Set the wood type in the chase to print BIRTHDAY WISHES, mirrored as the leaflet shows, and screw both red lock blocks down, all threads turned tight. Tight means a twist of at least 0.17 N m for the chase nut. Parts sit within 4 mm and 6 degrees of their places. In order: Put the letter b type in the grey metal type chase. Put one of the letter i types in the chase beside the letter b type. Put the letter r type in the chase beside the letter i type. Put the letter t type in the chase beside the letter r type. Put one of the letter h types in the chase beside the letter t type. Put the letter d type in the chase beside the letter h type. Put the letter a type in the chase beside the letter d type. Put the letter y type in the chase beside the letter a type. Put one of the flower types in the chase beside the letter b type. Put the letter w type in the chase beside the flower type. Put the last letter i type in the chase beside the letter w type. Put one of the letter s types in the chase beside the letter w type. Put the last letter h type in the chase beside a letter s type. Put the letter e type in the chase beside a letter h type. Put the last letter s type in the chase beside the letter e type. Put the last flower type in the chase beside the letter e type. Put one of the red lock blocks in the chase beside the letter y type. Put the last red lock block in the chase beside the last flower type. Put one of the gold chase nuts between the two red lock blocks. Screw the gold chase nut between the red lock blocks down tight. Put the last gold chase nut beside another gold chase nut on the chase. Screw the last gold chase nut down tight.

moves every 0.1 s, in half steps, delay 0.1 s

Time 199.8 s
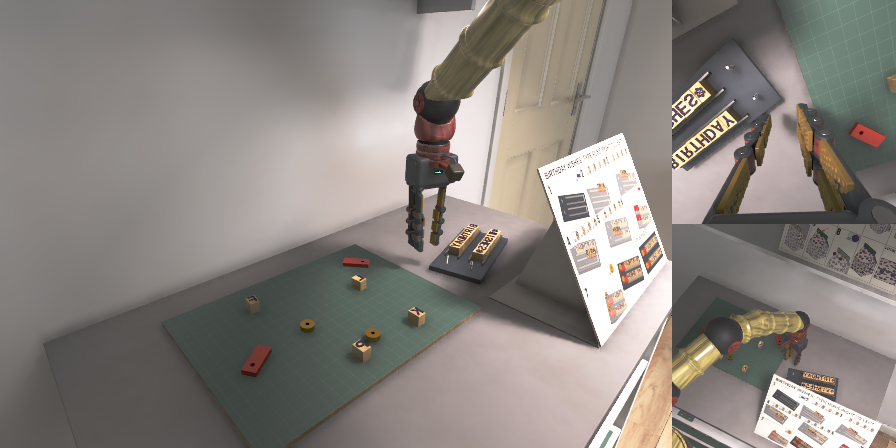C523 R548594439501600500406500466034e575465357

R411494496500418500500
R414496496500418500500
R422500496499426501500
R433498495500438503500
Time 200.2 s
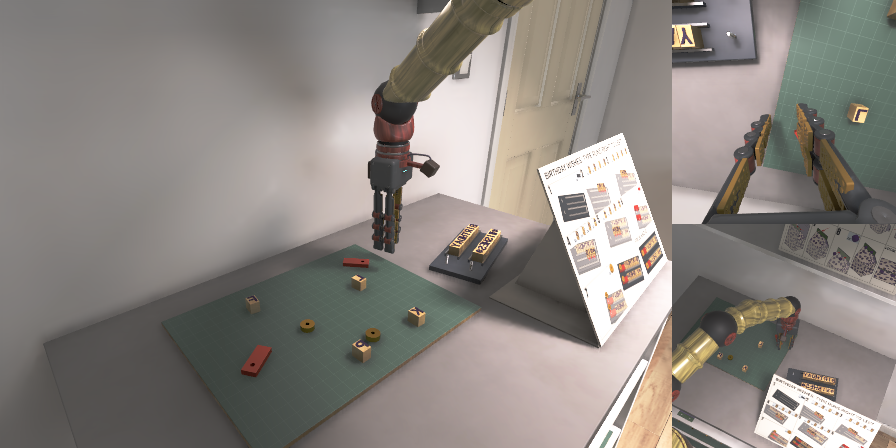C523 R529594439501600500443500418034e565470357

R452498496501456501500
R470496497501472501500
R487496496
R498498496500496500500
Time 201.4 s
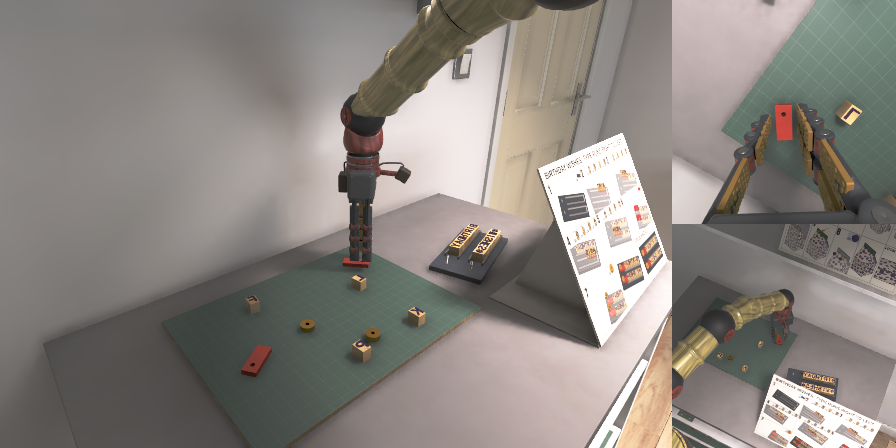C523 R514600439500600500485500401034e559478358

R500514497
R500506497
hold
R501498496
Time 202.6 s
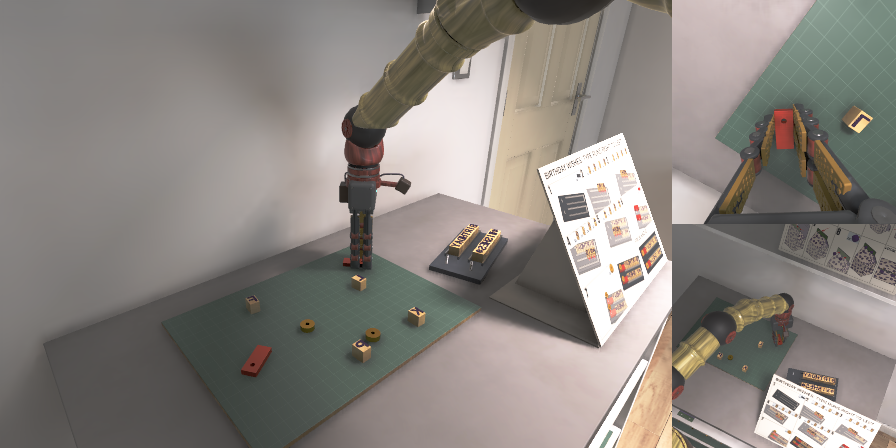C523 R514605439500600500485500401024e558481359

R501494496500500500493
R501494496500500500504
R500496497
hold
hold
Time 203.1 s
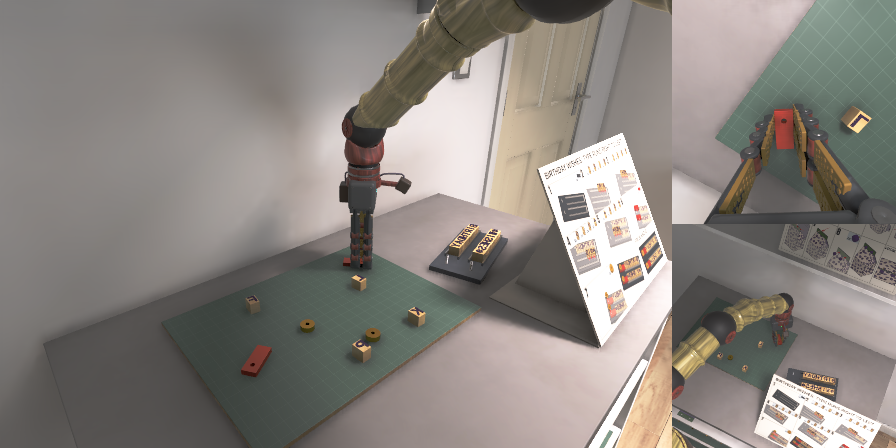C523 R515604439500600500485500401024e558481359

hold
hold
R501486496
R501476496
R500462497
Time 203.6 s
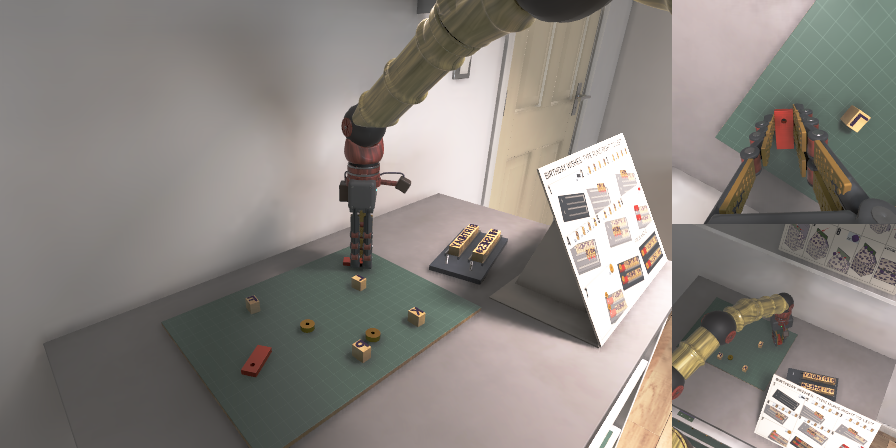C523 R514603439500600500485500401024e558480359

R503456497500504500500
R511456497500514500500
R523464496500526500500
R538476497500546500500
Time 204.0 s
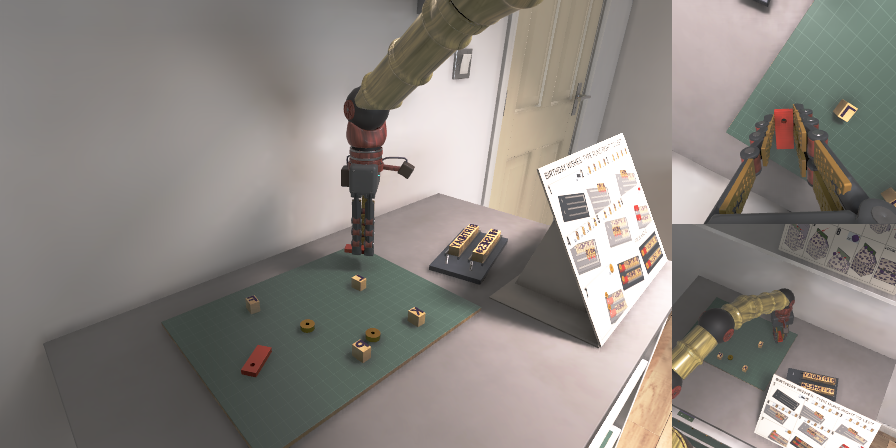C523 R515596438500600500480500402024e560475357

R552486497500566500500
R562492495500578500500
R566496494500584500500
R566498494500586500500
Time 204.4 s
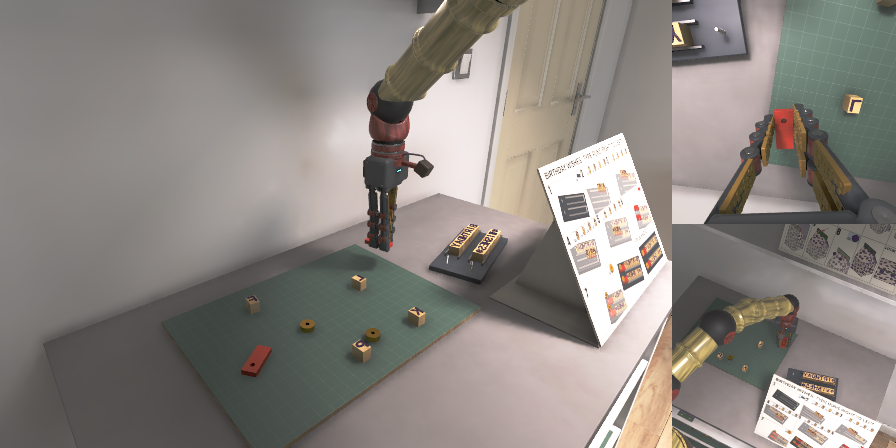C523 R528593438500600500433500426024e565469357

R568496495500586500500
R568496495500586500500
R569496496499586499500
R568496495499586499500
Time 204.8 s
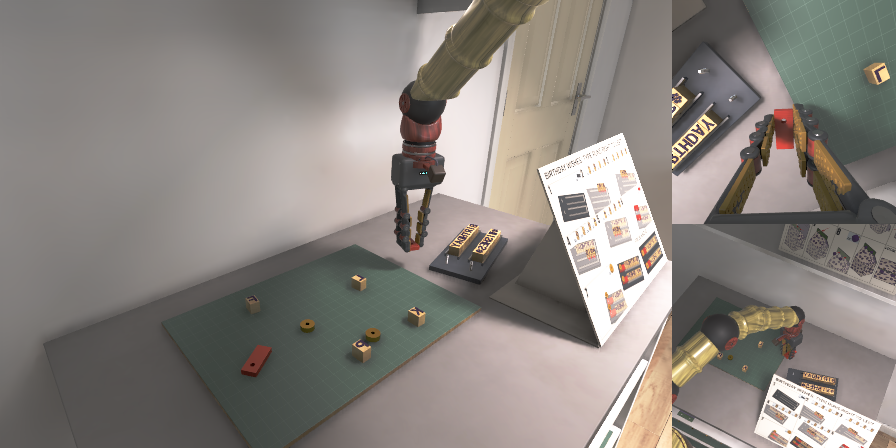C523 R542593438499600500402499482024e573464356

R566498494500584500500
R562502495501578499500
R554506495501566499500
R537508496500548500500
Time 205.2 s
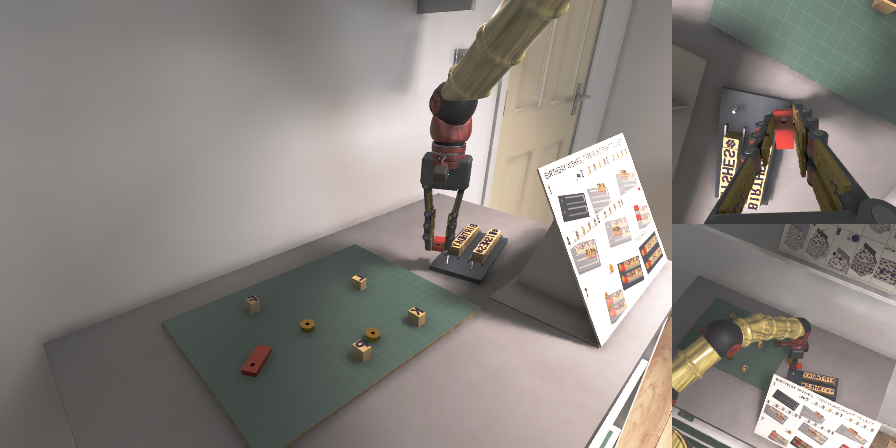C523 R556594437500600500409500541024e580462356

R520504497500528500500
R508500497501512499500
R503496497501504499500
hold
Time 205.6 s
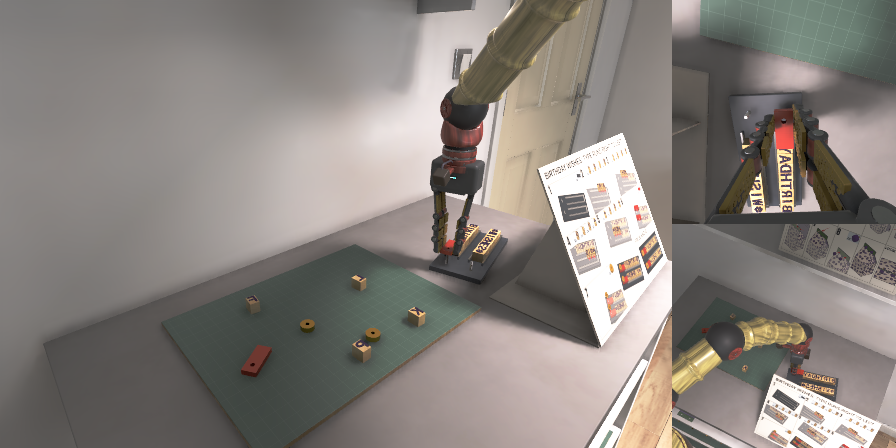C523 R560596437500600500418500557024e583462357

hold
hold
hold
R501496499
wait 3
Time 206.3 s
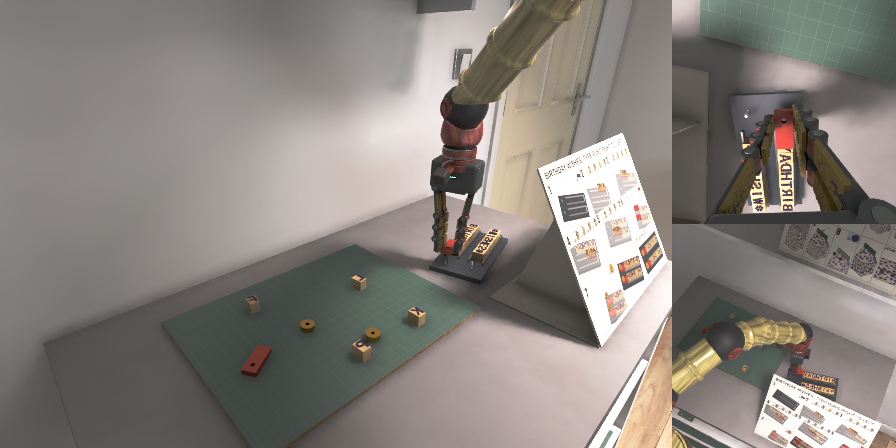C523 R560596437500600500418500557024e583462357

R501502496
R500506494
R500508494
R500506497
R500506497
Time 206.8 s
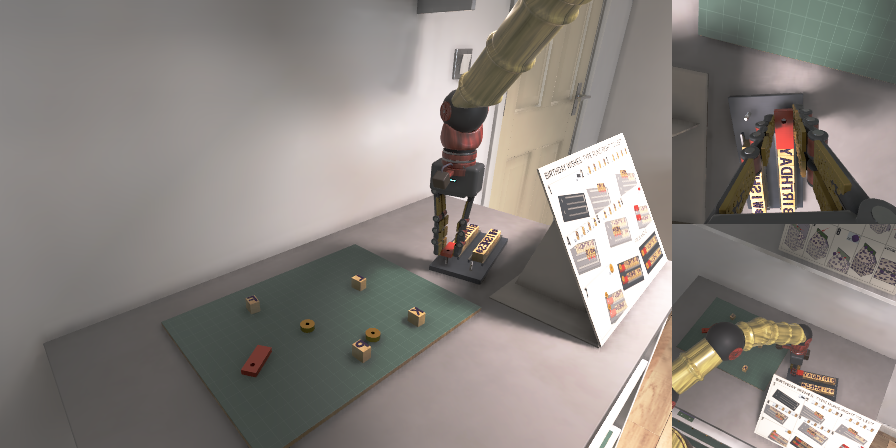C523 R560597437500600500418500557024e583462357

R500508497
R500510497
R500514497
R500512497
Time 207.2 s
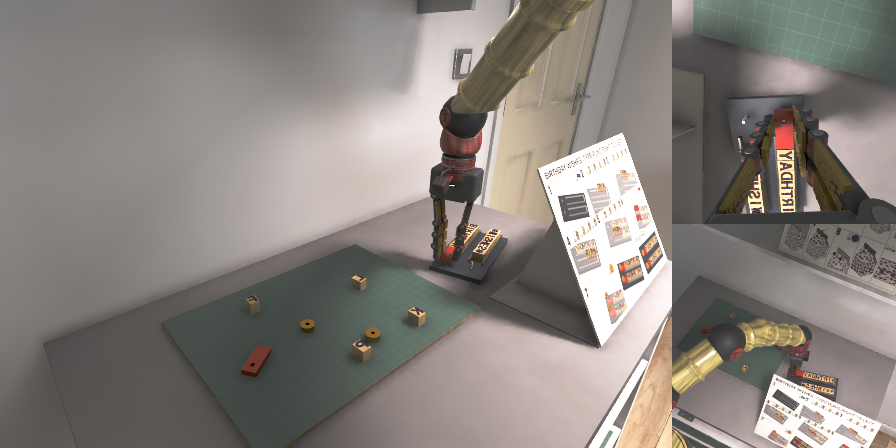C523 R560600437500600500418500557024e582464358

R501510496
hold
R501500499
R501498499
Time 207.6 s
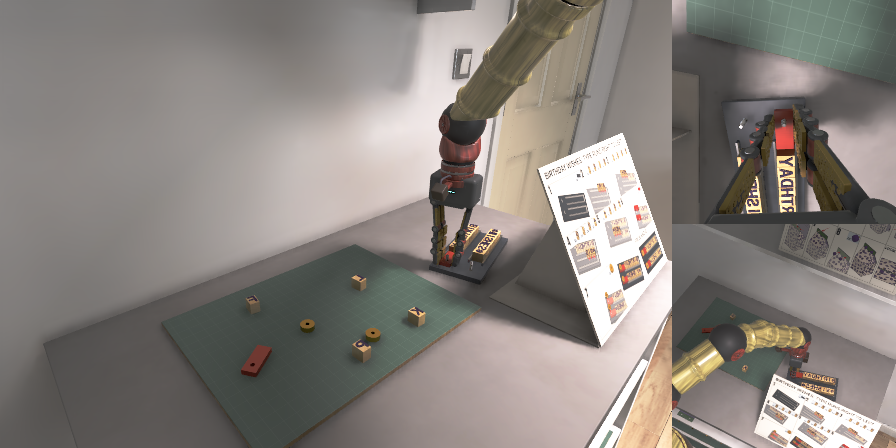C523 R560603437500600500418500557024e582466359

hold
hold
R500498497500502500510
hold
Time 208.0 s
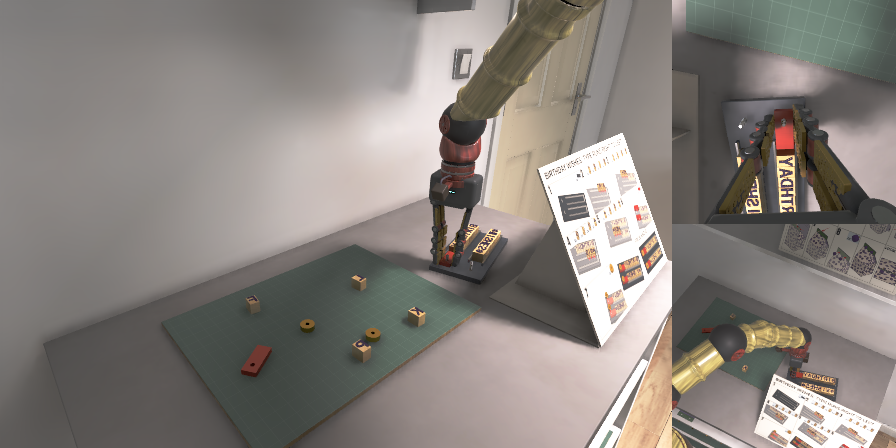C523 R560603437500600500418500557024e582466359

hold
hold
hold
hold
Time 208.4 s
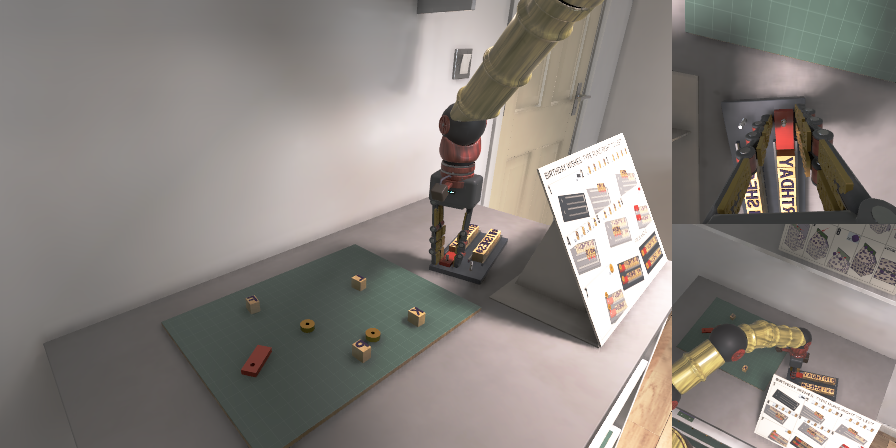C523 R560603437500600500419500558034e582466359

hold
hold
R500488497
R500478497
R500466497
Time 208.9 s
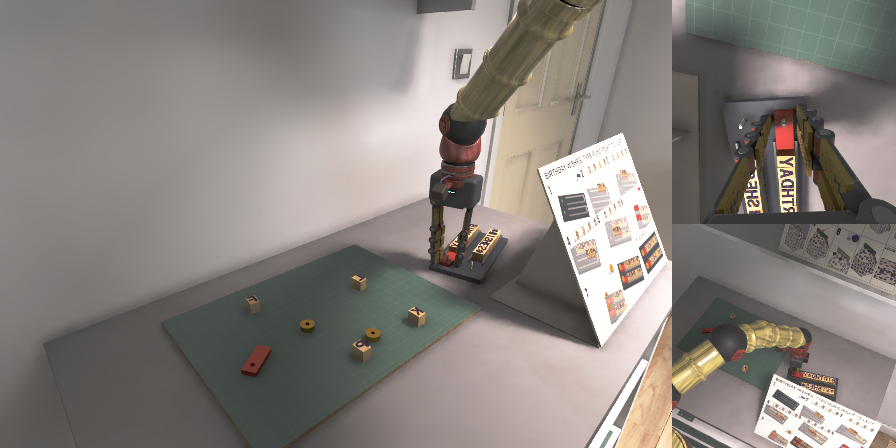C523 R560603437500600500419500558034e582466359

R498460493
R485462484500498500500
R468468473500496500500
R443482452500494500500
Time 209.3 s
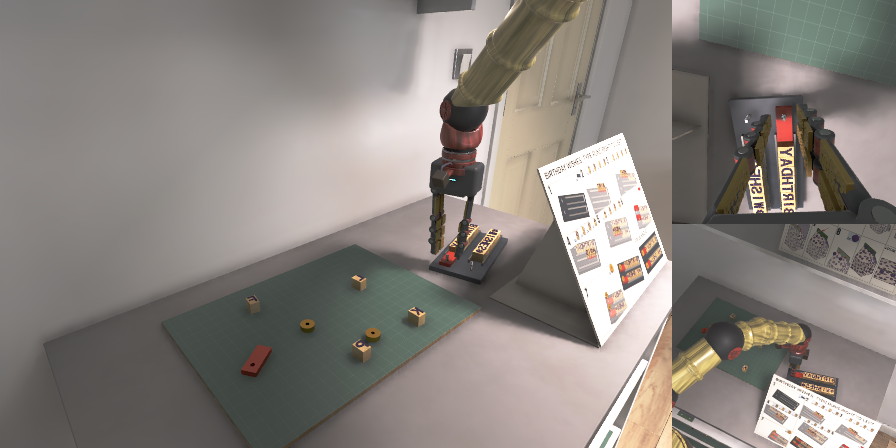C523 R559596436500600500418500558034e582461356

R421490435500492500500
R408496420500490500500
R402496417500490500500
R399496414499490501500
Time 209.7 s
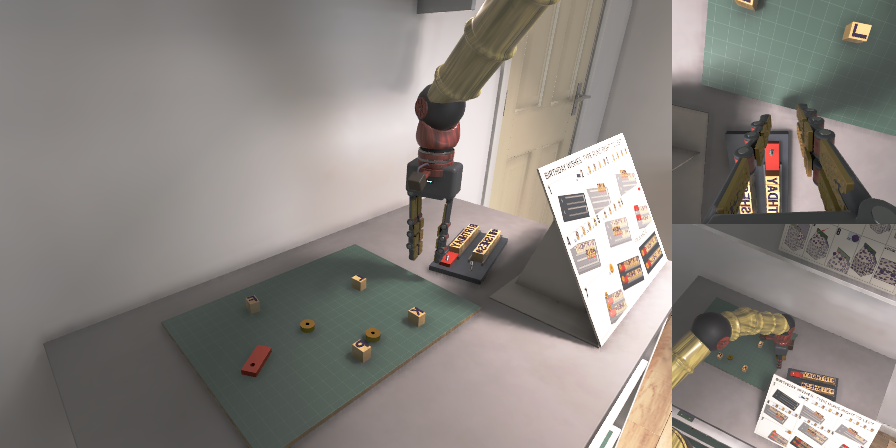C523 R543594423500600500415500553034e574456349

R399498414499488501500
R398496416499488501500
R399496414499490501500
R399496414499490501500
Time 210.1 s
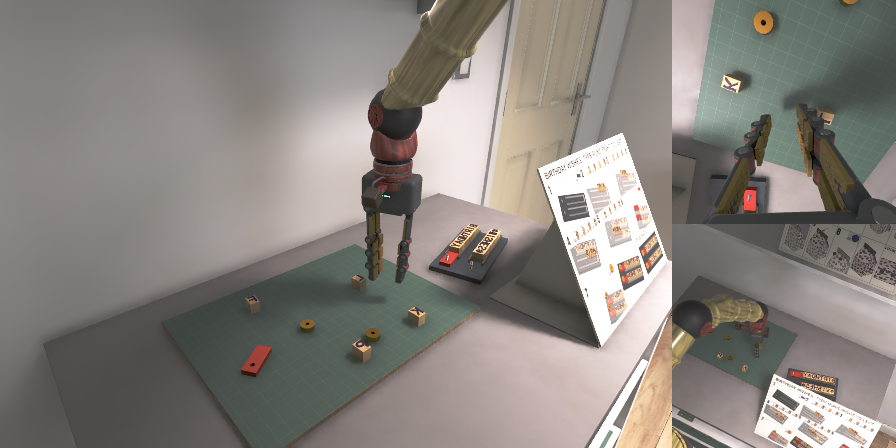C523 R521594405501600500411500546034e563453339

R399496414499490501500
R398496413499490501500
R399498414499490501500
R399498414499488501500
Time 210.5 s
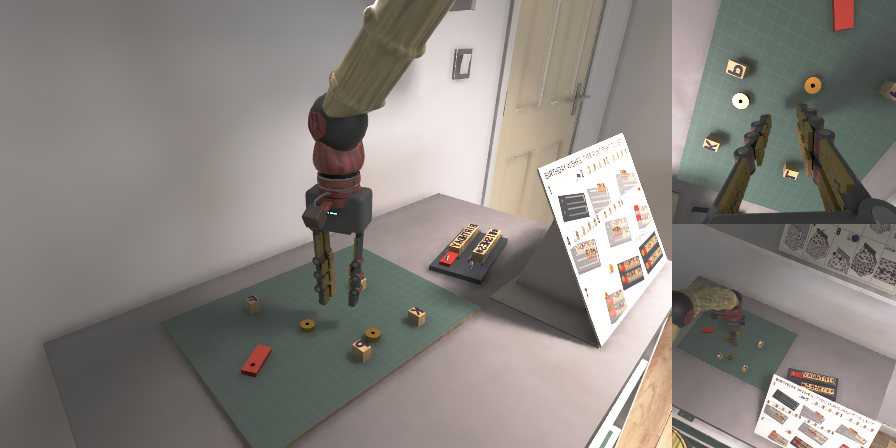C523 R499594387501600500408500539034e551452330

R401496418499488501500
R410496427500490503500
R423500436500492503500
R447500454
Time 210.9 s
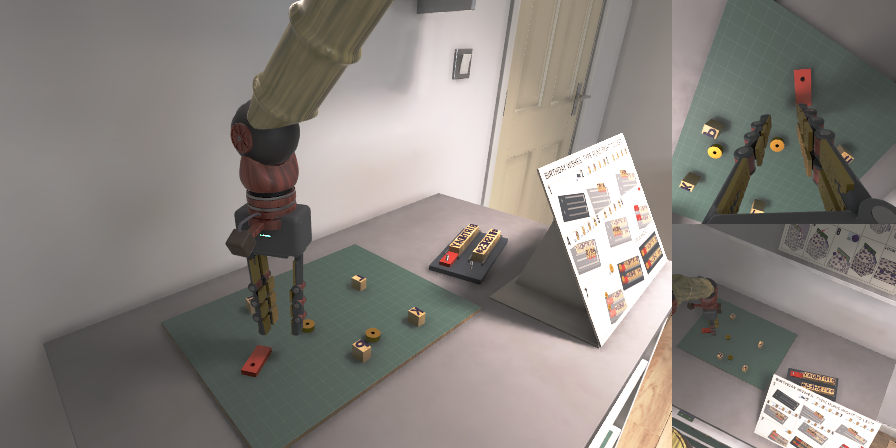C523 R478594369501600501405501531034e540454321

R469498474499498501500
R491498489
hold
hold
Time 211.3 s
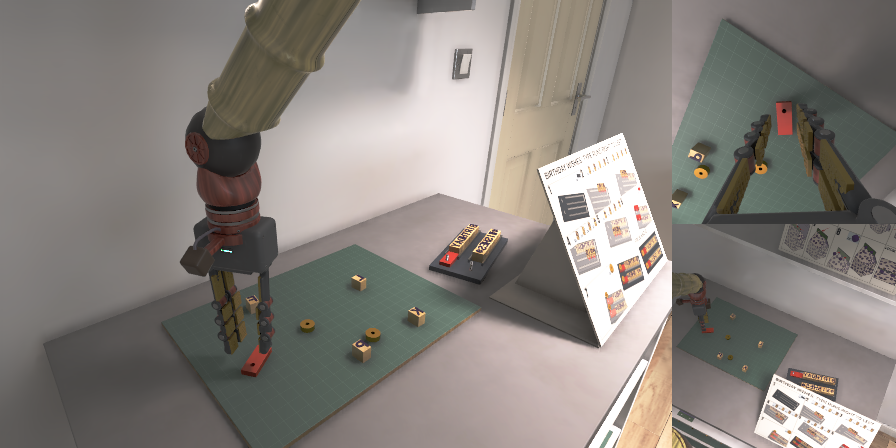C523 R470594362501600501404501529034e536456317

hold
hold
hold
R503496503
hold
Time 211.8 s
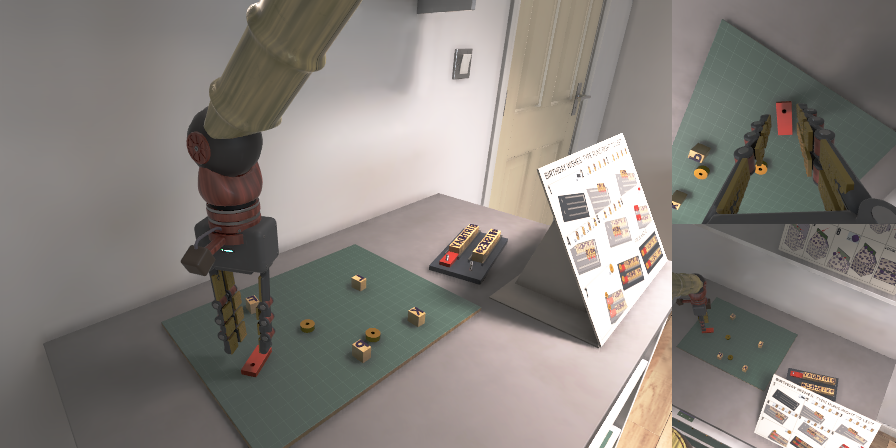C523 R470594362500600500404500529034e536456317

hold
hold
R503508500
R503518500
R503526500
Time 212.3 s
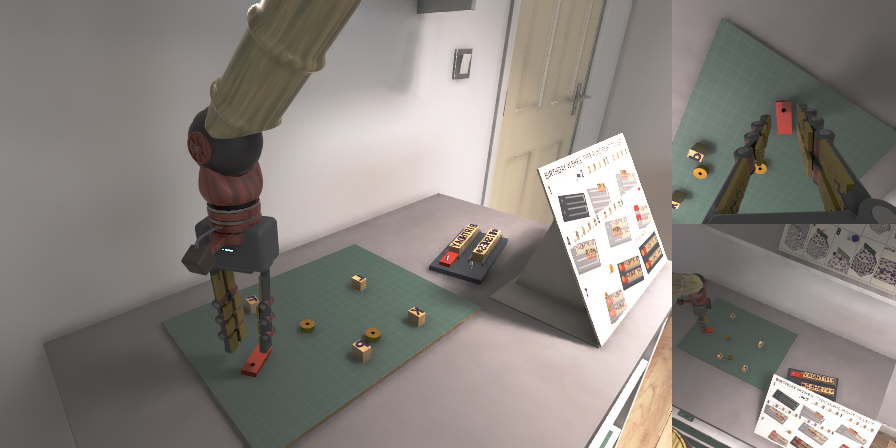C523 R470595362500600500404500529034e536456318

R501526501
R503528500
R503524500
R503514500
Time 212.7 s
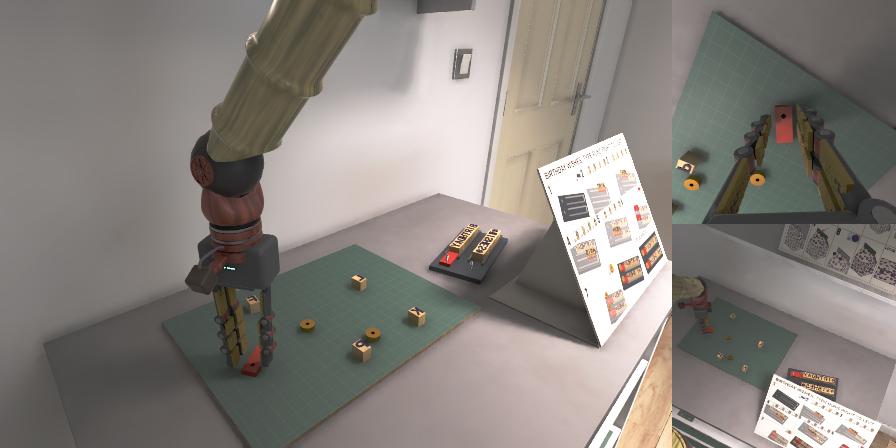C523 R470602363501600500404500529034e533461319

R504508498
hold
R503498500
hold
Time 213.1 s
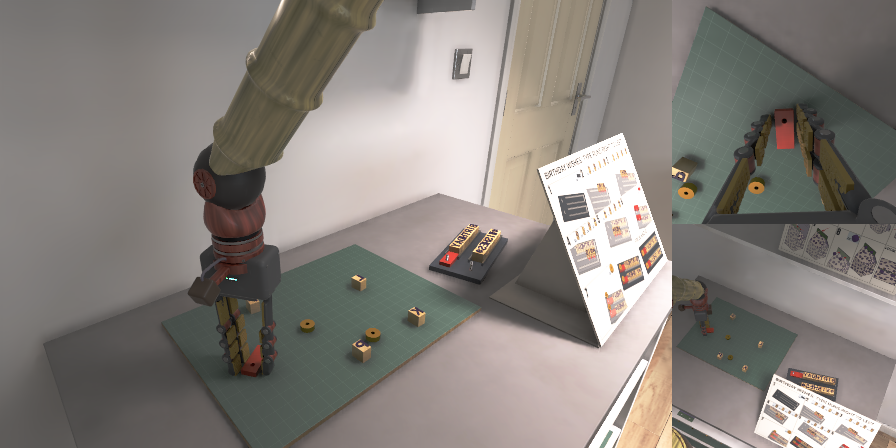C523 R470605362500600500404500529034e533462319

R501496501500500500485
hold
R503496500
Re493502507
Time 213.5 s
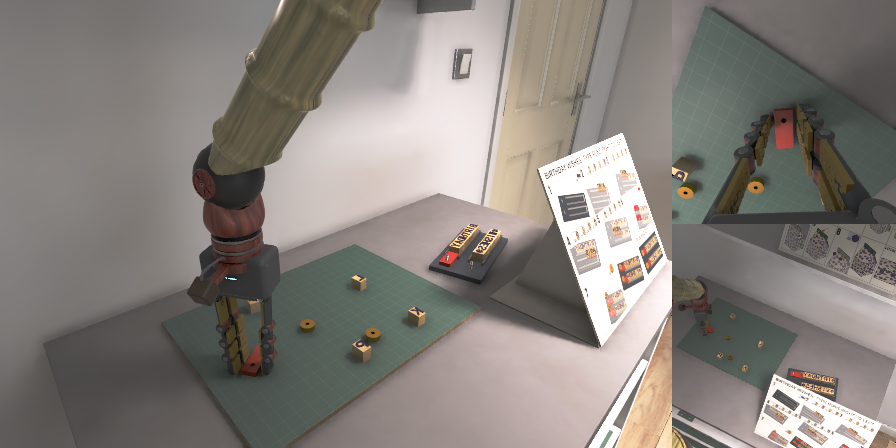C523 R470605363501600500404500529034e533462319

hold
hold
hold
hold
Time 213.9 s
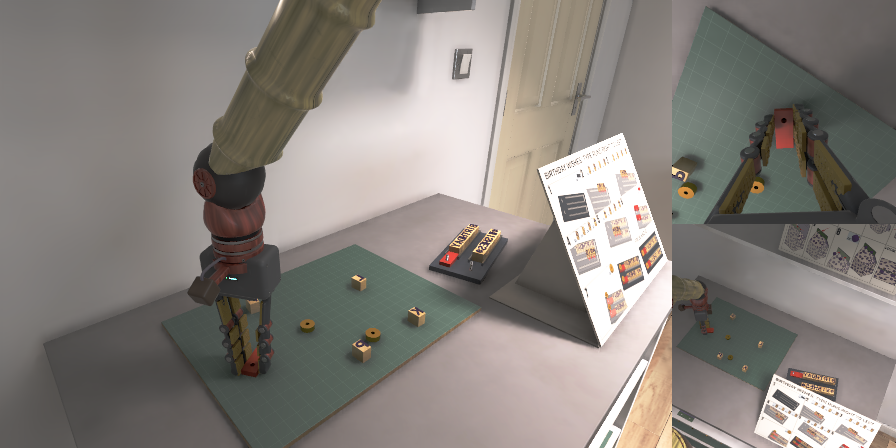C523 R470604362500600500404500529024e532462320

R503498500500500500493
R503498500500500500504
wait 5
R503488500
R503478500
R501462501
R506454503
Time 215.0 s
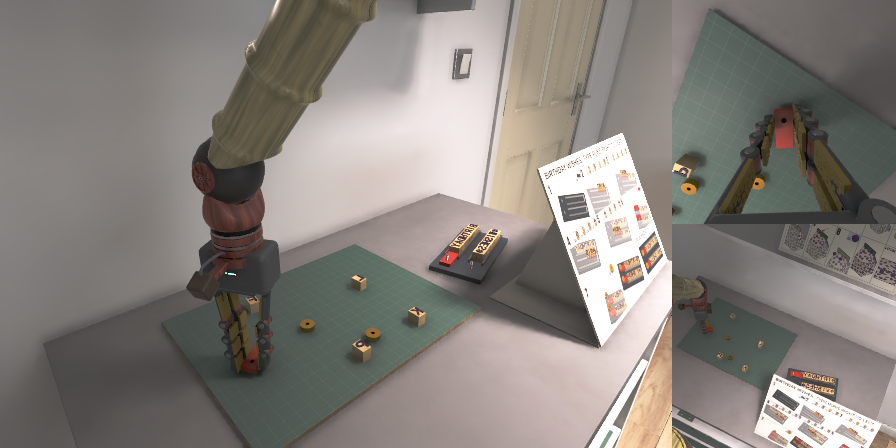C523 R470602363500600500404500529024e533461319

R519456509
R536462520499502501500
R559476539499506501500
R578486554500508500500
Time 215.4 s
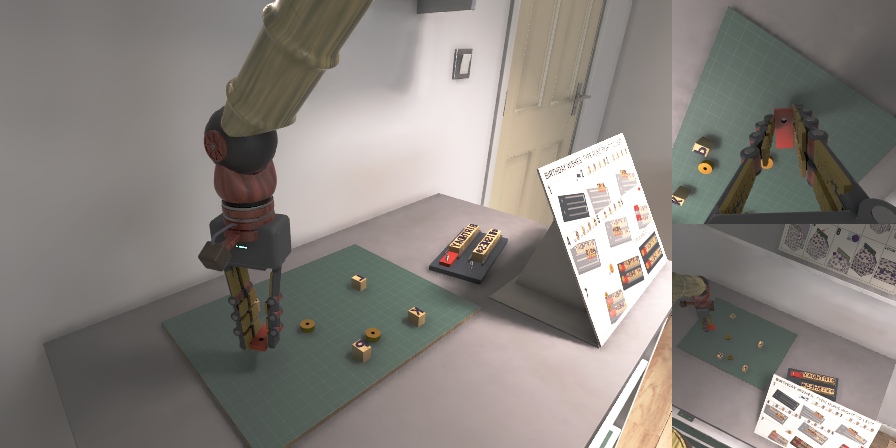C523 R475594366499600500405499530024e538455319

R594496560499508499500
R601496564501508499500
R604498564501510499500
R604496564501510499500
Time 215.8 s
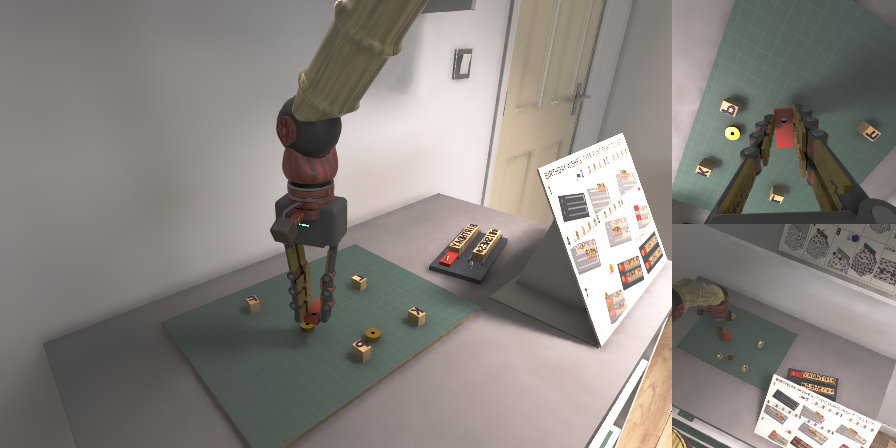C523 R495593379499600500407499536024e548451325

R604496567501510499500
R604496567501510499500
R603498566500508497500
R603498566501508499500
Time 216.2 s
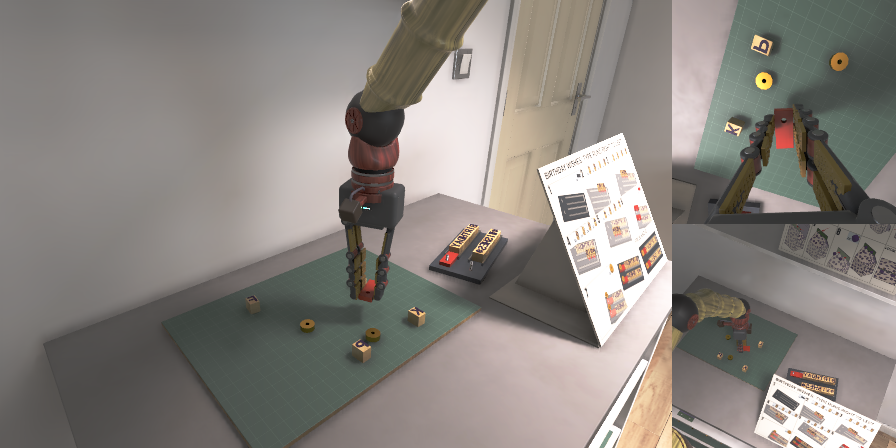C523 R514593392499600500409499542024e559449333

R601498567501510499500
R603496566501510499500
R603496566501510499500
R604498564501510499500
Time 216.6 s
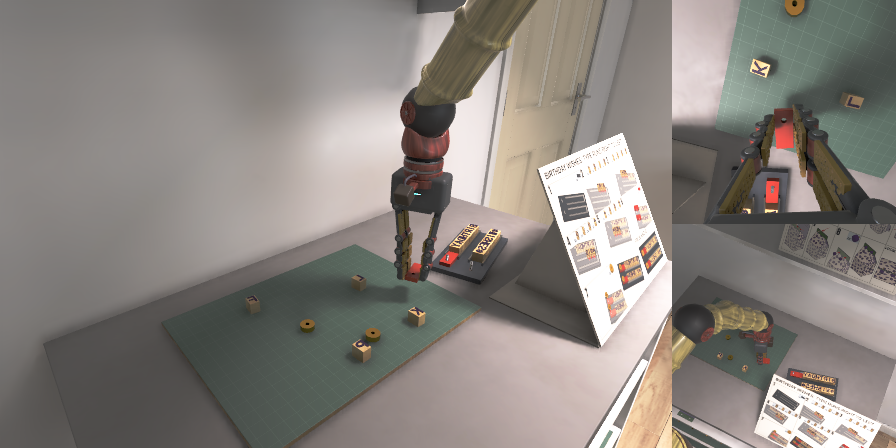C523 R539593409499600500413500549024e571449341

R601498564501508499500
R598498565501508499500
R590502556501508499500
R578506548501508499500
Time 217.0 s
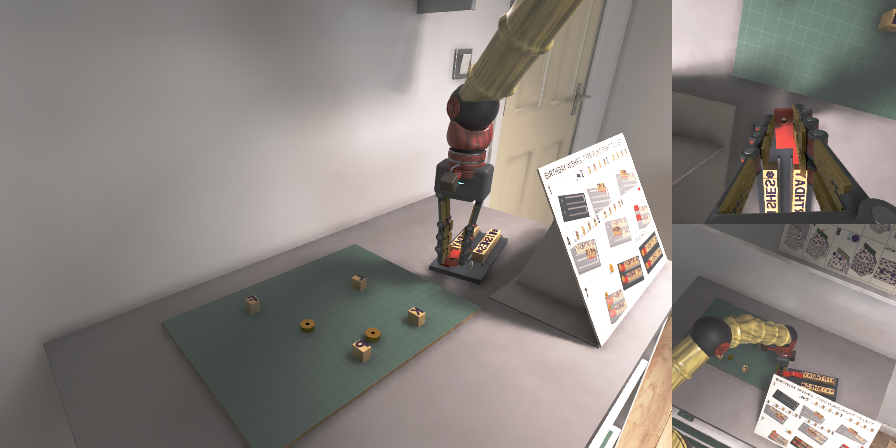C523 R558593421499600500416500554024e582452348

R555506532
R532504519501502499500
R513500507501502499500
hold
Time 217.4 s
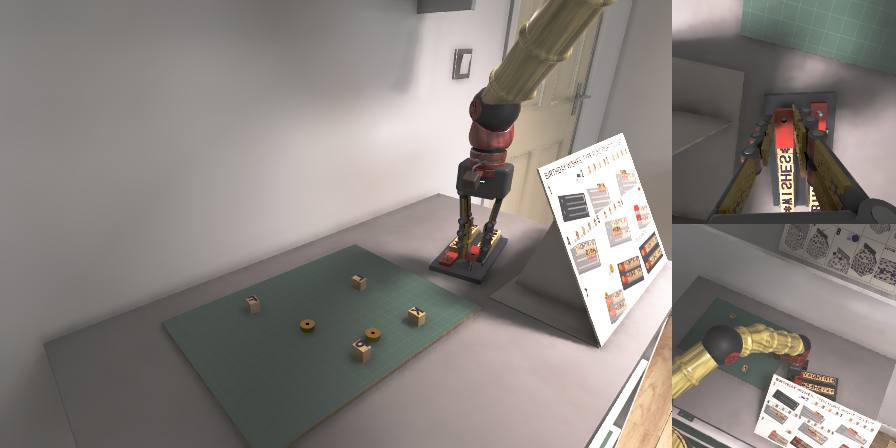C523 R571596429499600500418500557024e588455353

hold
hold
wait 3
R498496496
hold
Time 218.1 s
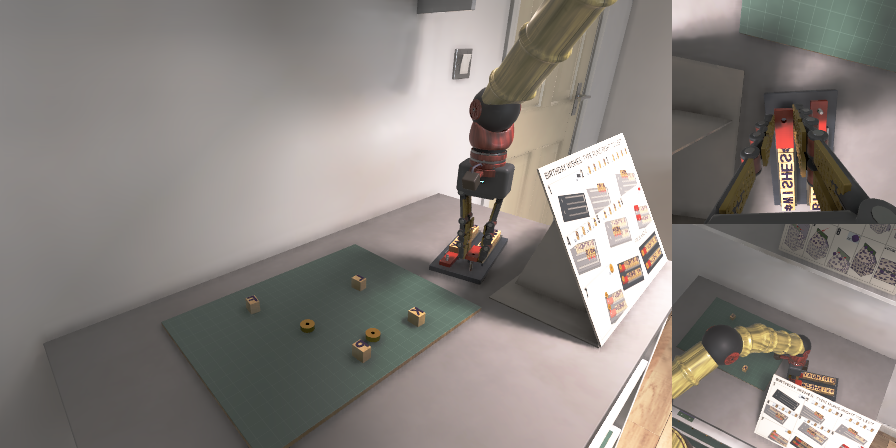C523 R571596430500600500418500558024e589456353

hold
hold
R500500497
R500506497
R498508496
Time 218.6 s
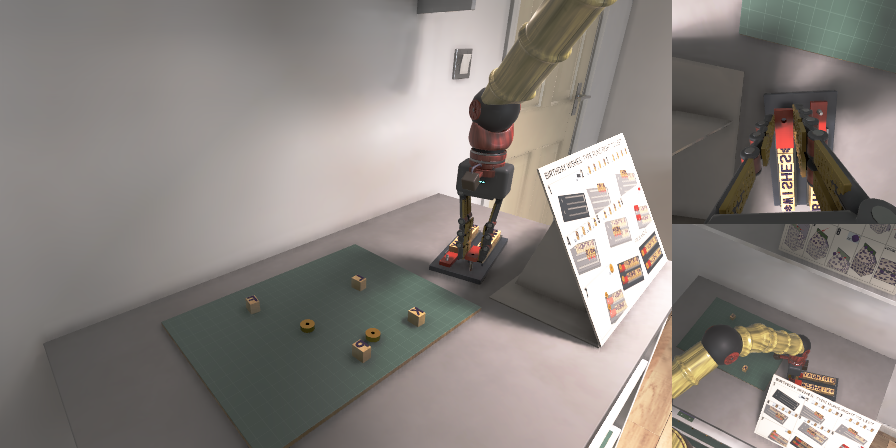C523 R571596430500600500418500558024e588456353

R500506497
R500506497
R500510497
R500512497
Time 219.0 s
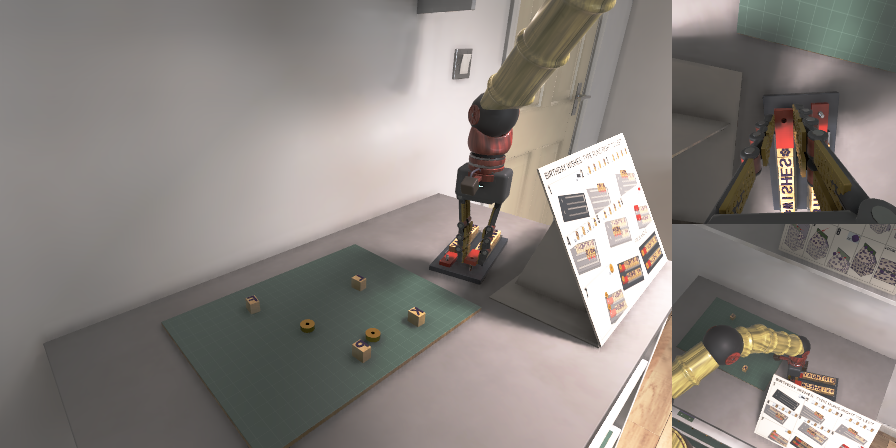C523 R571598430500600500418500558024e588457354

R500514497
R500512497
R500510497
hold
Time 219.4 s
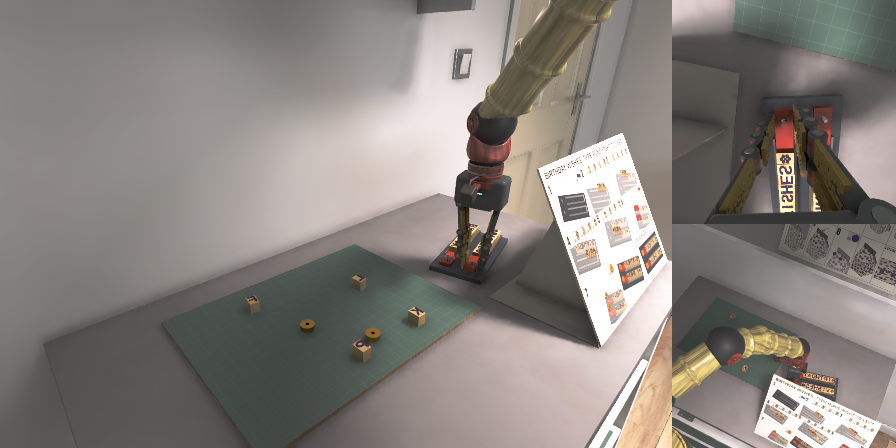C523 R571602430500600500418500558024e588459356

R500500497
hold
hold
R500496497500500500510
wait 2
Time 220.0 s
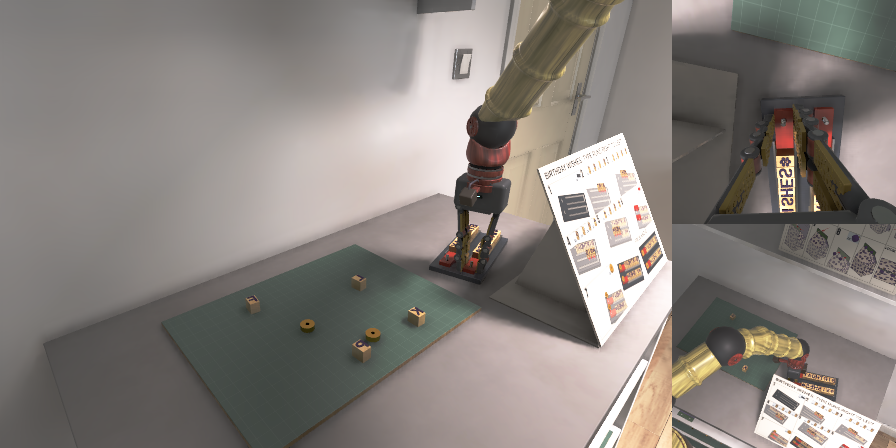C523 R571603430500600500418500558024e588460356

hold
hold
hold
hold
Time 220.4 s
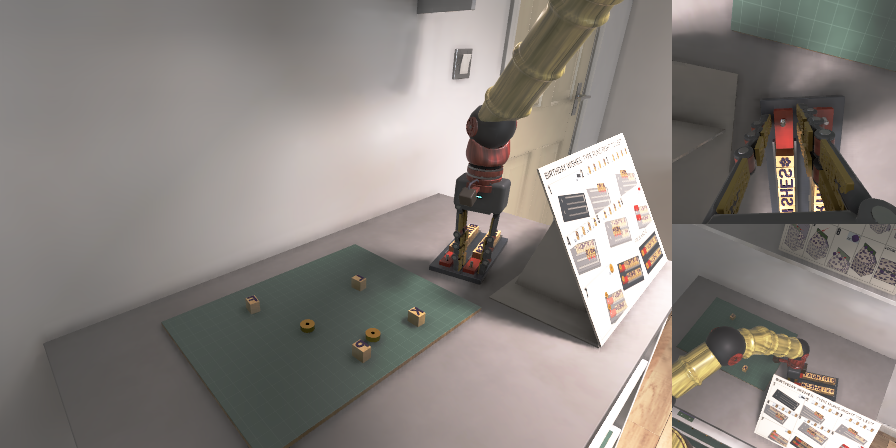C523 R571603430500600500418500558034e588460356

hold
R500488497
R500478497500500500497
R500468497
R498462493500496500500
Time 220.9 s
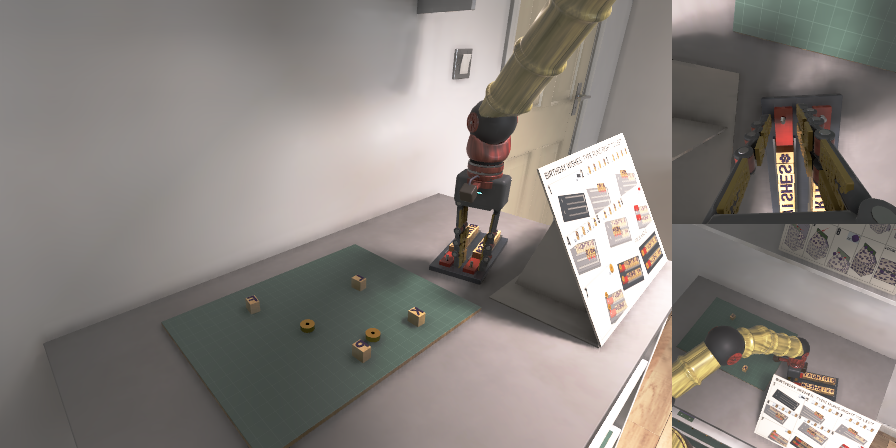C523 R571601430500600500418500558034e588459355

R485464484500486500500
R469470468500474500500
R446482447500456500500
R424490429500438500500
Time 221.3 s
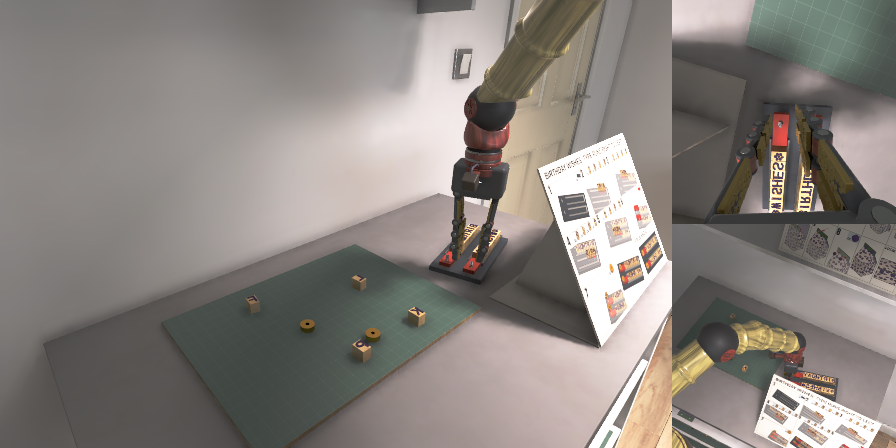C523 R566594425500600500411500545031e587454351

R409496415500426500500
R404498410499422499500
R401498407499420499500
R401496407499418501500
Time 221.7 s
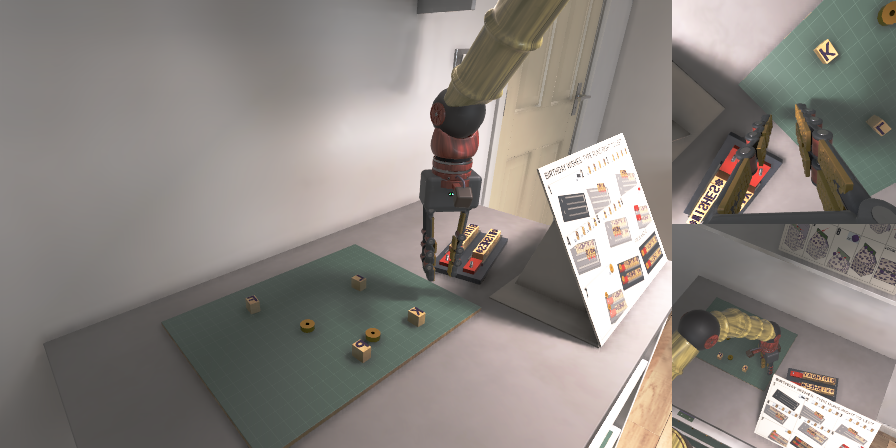C523 R546594407501600500400501492031e577448342

R402496406499416501500
R405496408499418501500
R411498417499426501500
R424500429499438501500
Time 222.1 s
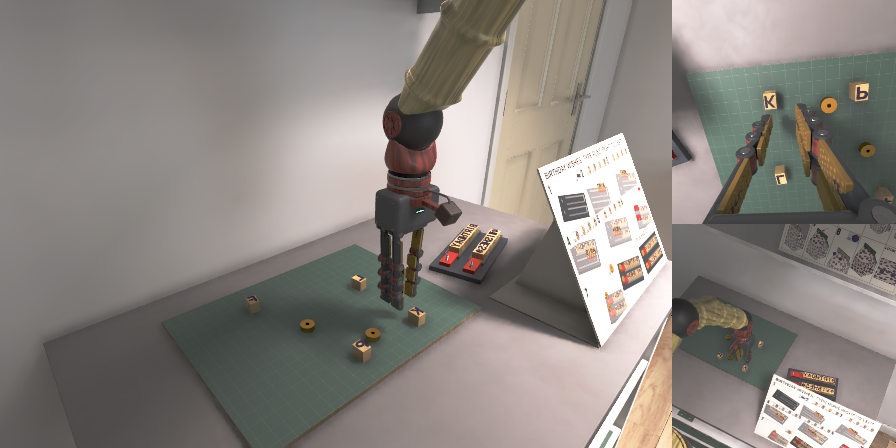C523 R525594387500600501423501436031e566445332

R446500449499456501500
R469500469499474501500
R488500486499488501500
R498498496
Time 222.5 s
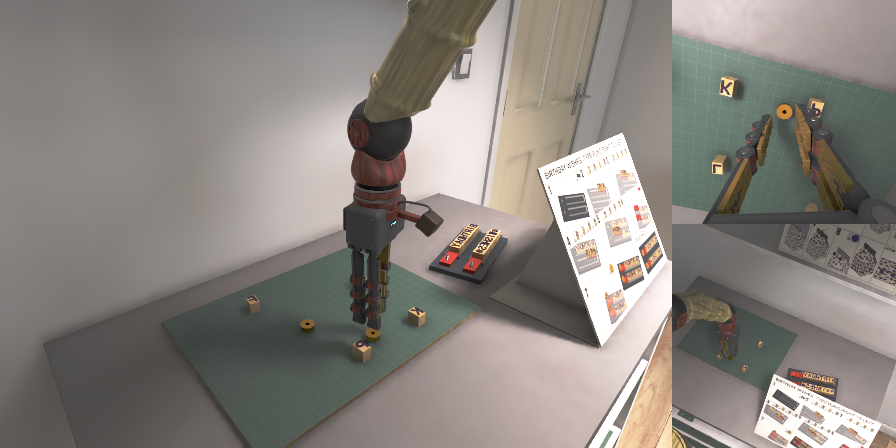C523 R515594378500600501444501417031e559445326

hold
hold
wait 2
R503498500
hold
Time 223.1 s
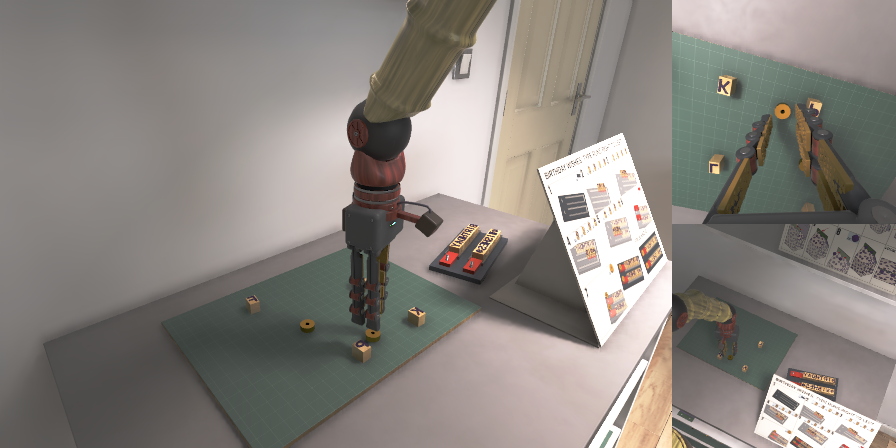C523 R515594378500600500446500416031e559445326

hold
hold
R504506498500498500500
R506516500500496500500
R504524498
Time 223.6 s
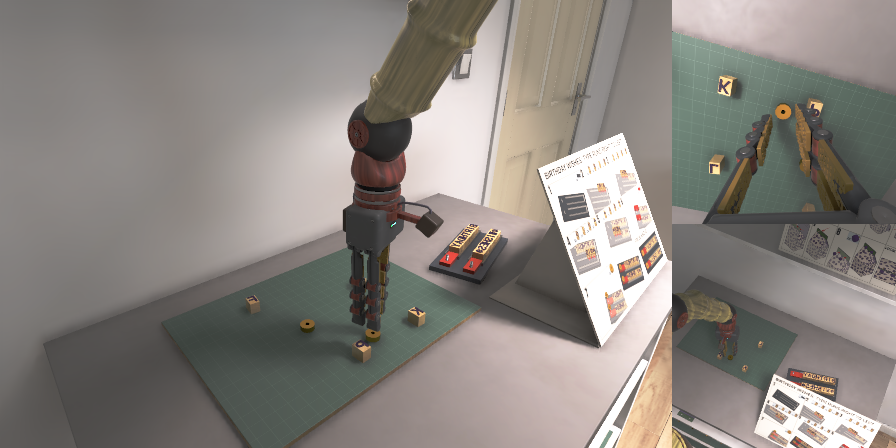C523 R515595378500600500446500416031e559445326

R501526499
R500526500
R501522501
R503514500
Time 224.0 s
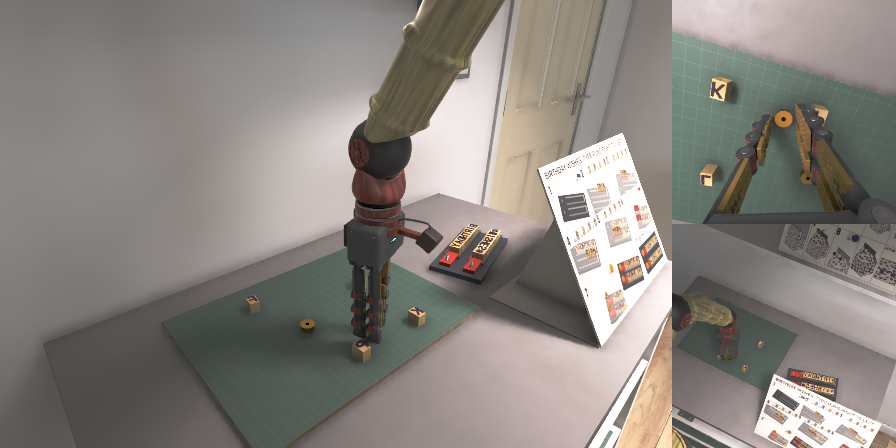C523 R515601378500600500447500415031e557449329

R501506499
hold
hold
R501498499500500500486
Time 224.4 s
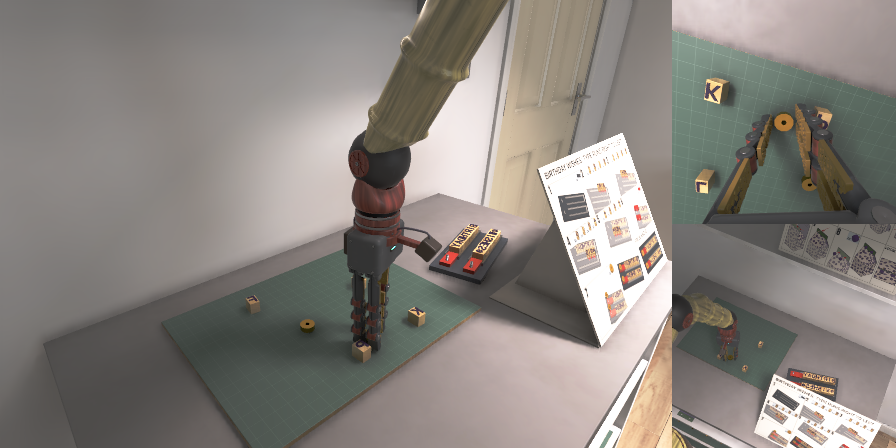C523 R515604378500600500447500415031e556451330

hold
hold
hold
hold
hold
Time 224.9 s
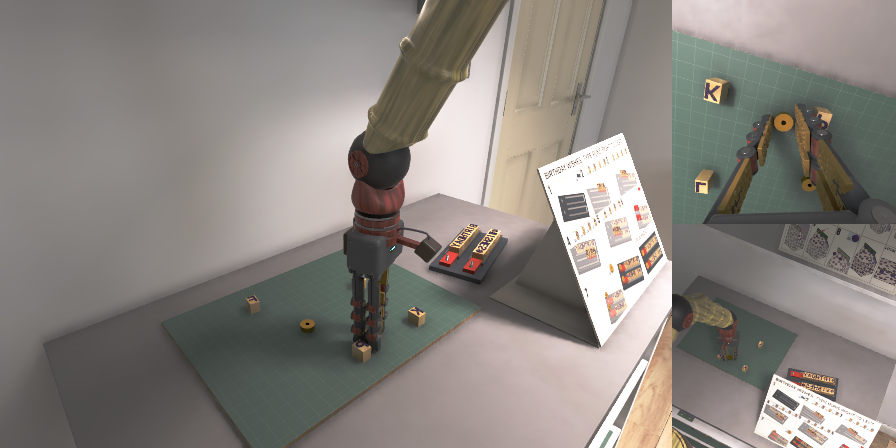C523 R515604378500600500447500415027e556451330

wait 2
R503496500500500500493
R503496500500500500504
R501496499
hold
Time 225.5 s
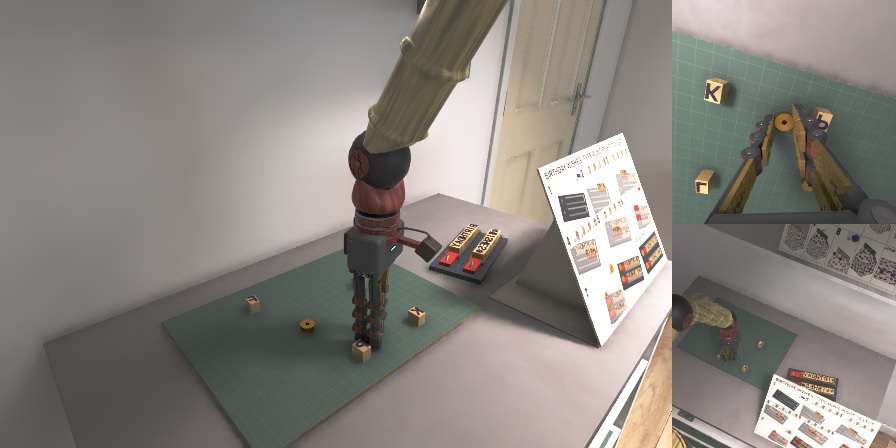C523 R515604378500600500447500415023e556451330

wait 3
R501488499
R503476500
R503464500
R507456504500494500500
